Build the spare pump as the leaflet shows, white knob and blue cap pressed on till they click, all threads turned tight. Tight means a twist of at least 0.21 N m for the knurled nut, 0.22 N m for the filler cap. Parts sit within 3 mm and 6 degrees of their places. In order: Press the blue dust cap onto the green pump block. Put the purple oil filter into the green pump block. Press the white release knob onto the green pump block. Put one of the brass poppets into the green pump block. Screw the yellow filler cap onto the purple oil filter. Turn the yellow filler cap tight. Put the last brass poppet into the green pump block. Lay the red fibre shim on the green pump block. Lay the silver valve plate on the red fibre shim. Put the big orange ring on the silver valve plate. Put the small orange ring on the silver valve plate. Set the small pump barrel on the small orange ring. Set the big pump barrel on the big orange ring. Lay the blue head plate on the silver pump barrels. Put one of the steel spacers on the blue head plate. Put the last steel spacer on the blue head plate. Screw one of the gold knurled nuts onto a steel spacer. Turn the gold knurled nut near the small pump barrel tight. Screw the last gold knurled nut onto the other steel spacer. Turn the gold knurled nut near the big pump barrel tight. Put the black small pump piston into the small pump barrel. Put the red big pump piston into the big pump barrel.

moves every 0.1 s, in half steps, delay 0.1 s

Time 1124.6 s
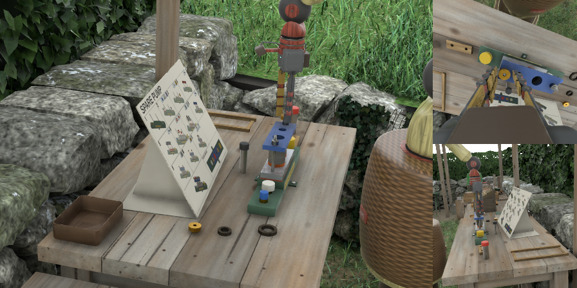C522 R554655700500600500510500400039e628515679

R503498500500492500500
R503498500500456500500
R502498501500414500500
R502496501500394500500
R503496500500392500500
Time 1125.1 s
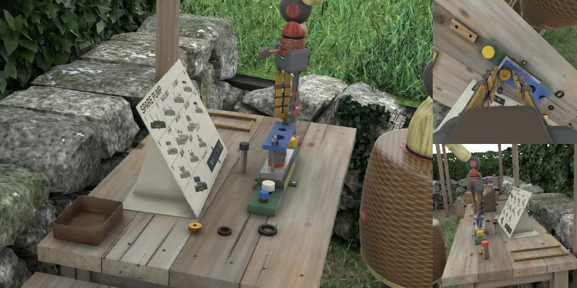C522 R554655700500600500559500419039e628515679

R503498500500392500500
R503498500500392500500
R502498501501392498500
R502496501501392498500
R502496501498392499500
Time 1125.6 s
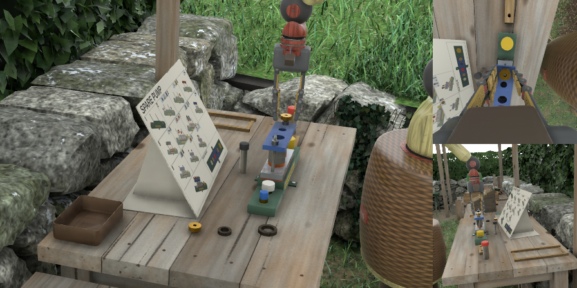C522 R554655700500600500600500507039e628515679

R503498500498392499500
R503498500500392500500
R503498500500392500500
R502496501500392500500
R502496501500390500500
